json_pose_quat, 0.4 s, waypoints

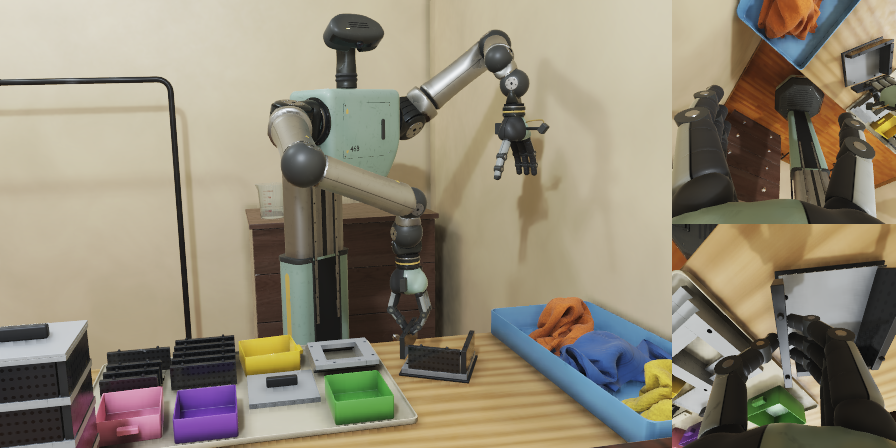R 426 -172 95, 1 2 -100, 90 44 2, 7, tips 0 -13 144, 23 11 146, 0 11 146, -23 12 146. L 482 203 445, 0 0 -100, 0 -100 0, 126, tips 0 76 145, 23 -74 147, 0 -74 147, -23 -74 147. Base. Camera 1373 -1315 607, -71 68 -17, 69 72 -3
{"right": {"position": [0.426, -0.172, 0.095], "rotation": [0.001, 0.530, 0.848, 0.011], "gripper": 0.007, "thumb": [0.000, -0.013, 0.144], "index": [0.023, 0.011, 0.146], "middle": [0.000, 0.011, 0.146], "ring": [-0.023, 0.012, 0.146]}, "left": {"position": [0.482, 0.203, 0.445], "rotation": [0.000, -1.000, 0.000, 0.001], "gripper": 0.126, "thumb": [0.000, 0.076, 0.145], "index": [0.023, -0.074, 0.147], "middle": [0.000, -0.074, 0.147], "ring": [-0.023, -0.074, 0.147]}, "base": [0.000, 0.000, 0.000]}

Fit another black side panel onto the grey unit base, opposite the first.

{"right": {"position": [0.431, -0.168, 0.082], "rotation": [0.006, 0.534, 0.846, 0.008], "gripper": 0.000, "thumb": [0.000, 0.004, 0.137], "index": [0.023, 0.001, 0.142], "middle": [0.000, 0.001, 0.142], "ring": [-0.023, 0.003, 0.143]}}
